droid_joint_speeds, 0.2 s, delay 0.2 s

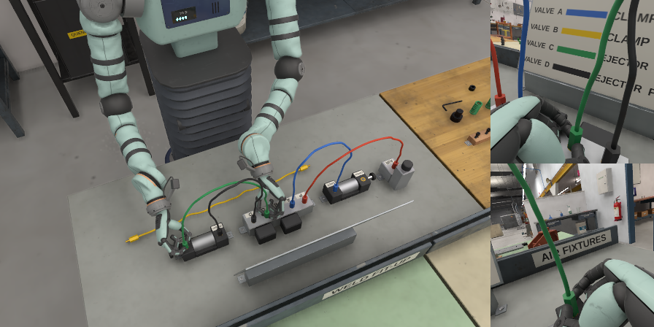R joints 15 11 -4 81 10 -25 82, 586 -223 49, 60 59 -54, 72 -69 5, 1, tips 16 29 90, 15 49 92, 6 38 53. L joints 35 7 -44 69 -14 -60 152, 583 2 43, 55 -55 -63, -69 -72 3, 3, tips 15 -27 90, 15 -48 91, 5 -38 52. Torso joints 246. Base. Camera 1047 -221 969, -57 20 -80, 37 93 -2

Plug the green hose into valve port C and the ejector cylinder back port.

[0.00, 0.00, 0.00, 0.01, 0.00, 0.00, 0.00, 0.97, 0.000, -0.036, 0.015, -0.011, 0.039, 0.020, 0.000, 0.000, 0.000, -0.02, 0.01, 0.00, 0.04, 0.00, -0.01, -0.01, 0.95, 0.000, 0.035, 0.015, -0.005, -0.039, 0.020, 0.000, 0.000, 0.000, 0.001, 0.000, 0.000, 0.00]
